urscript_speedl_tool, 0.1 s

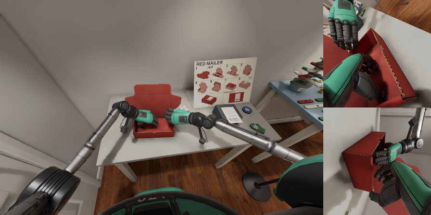R 68 527 404, -19 60 78, -98 -6 -19, 37, tips 15 22 124, 22 76 125, 4 73 125, -13 73 122, -27 72 110. L -76 588 368, 1 99 12, -100 2 -8, 55, tips 15 -14 124, 21 -86 125, 4 -81 125, -13 -81 122, -27 -83 109. Base. Head -8 46. Camera 606, 0 75 66, 100 -1 0

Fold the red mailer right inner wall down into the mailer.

speedl(in_tool([-0.106, 0.008, -0.087, 0.00, 0.00, 0.00]), a=5) # right
rq_move(121) # right
set_thumb([0.000, 0.000, 0.000]) # right
set_index([0.000, 0.000, 0.000]) # right
set_middle([0.000, 0.005, 0.010]) # right
set_ring([0.000, 0.018, 0.001]) # right
set_little([0.000, 0.000, 0.000]) # right
speedl(in_tool([0.000, 0.000, 0.000, 0.00, 0.00, 0.00]), a=5) # left
rq_move(93) # left
set_thumb([0.000, 0.000, 0.000]) # left
set_index([0.000, 0.017, 0.000]) # left
set_middle([0.000, 0.000, 0.000]) # left
set_ring([0.000, 0.000, 0.000]) # left
set_little([0.000, 0.000, 0.000]) # left
set_base([0.000, 0.000, 0.00])
set_head([0.00, 0.00])
